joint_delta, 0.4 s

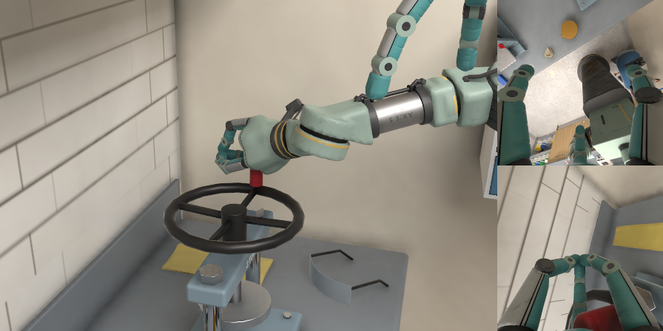R joints 107 31 -121 63 -154 64 72, 809 -393 325, 79 -46 -40, -35 21 -91, 0, tips 0 -7 145, 5 3 146, -7 3 144. L joints 145 -6 -119 38 -97 155 -113, 454 0 586, 0 0 -100, 0 -100 0, 142, tips 0 82 147, 71 -41 147, -71 -41 147. Torso joints 440. Camera 482 548 724, 27 -88 -39, -96 -29 0

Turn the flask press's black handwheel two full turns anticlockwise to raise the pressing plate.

R527510496534503525490500t500499500i497498499m499500500 L501500500500500500500500
